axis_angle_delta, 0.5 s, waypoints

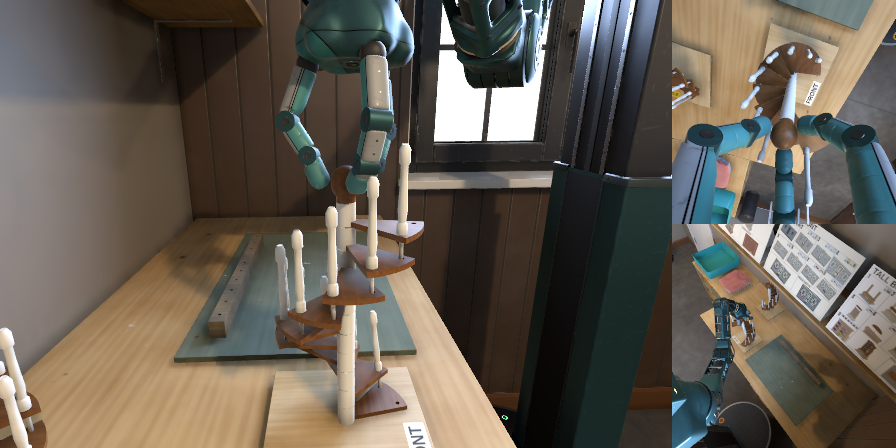R 452 436 281, 6 12 -99, -98 21 -4, 30, tips 0 -23 152, 20 12 152, -20 12 152. Base. Camera 473 779 337, -3 -96 -28, -100 3 -1

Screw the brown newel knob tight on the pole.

position: 0.1 0.0 0.0; rotation: -0.01 0.00 1.00 46.2; gripper: 2.6; thumb: 0.0 0.2 0.0; index: -0.3 -0.1 0.0; middle: 0.1 0.0 0.0
base: 0.0 0.0 0.0
